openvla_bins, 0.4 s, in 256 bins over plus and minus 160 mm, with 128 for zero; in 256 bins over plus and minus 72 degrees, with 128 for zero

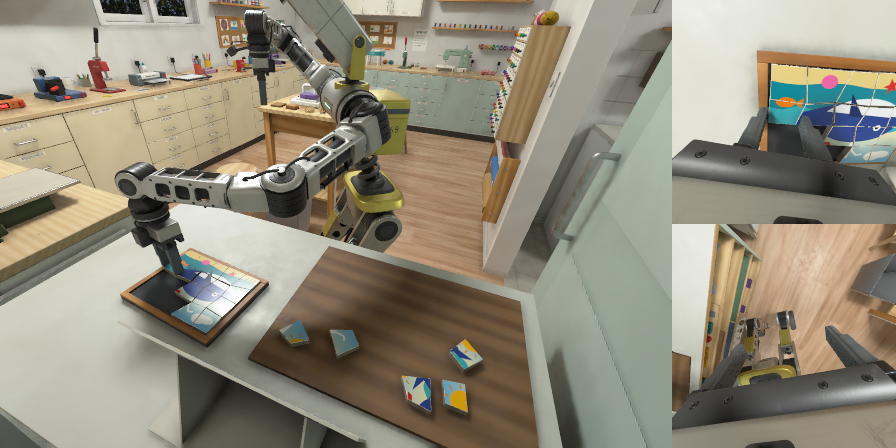R -243 -423 1009, -4 83 55, -22 -55 81, 110. L -382 94 701, 3 86 51, 81 28 -52, 45. Base. Camera 510, 4 -83 -55

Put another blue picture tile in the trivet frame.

128 128 128 128 128 128 255 128 123 124 128 128 128 104 128 128 128
